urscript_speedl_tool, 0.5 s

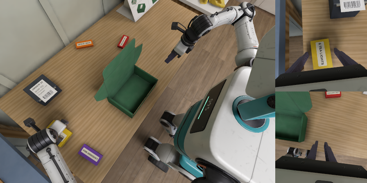R 229 600 461, -18 98 12, 56 0 83, 28. L -341 726 67, -29 94 18, 53 0 85, 114. Base. Camera 743, 8 92 39, 100 -9 0

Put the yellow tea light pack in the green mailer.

speedl(in_tool([0.000, 0.000, 0.000, 0.00, 0.00, 0.00]), a=5) # right
rq_move(200) # right
speedl(in_tool([-0.001, -0.001, 0.001, 0.00, 0.00, 0.00]), a=5) # left
rq_move(111) # left
set_base([0.000, 0.000, 0.000])
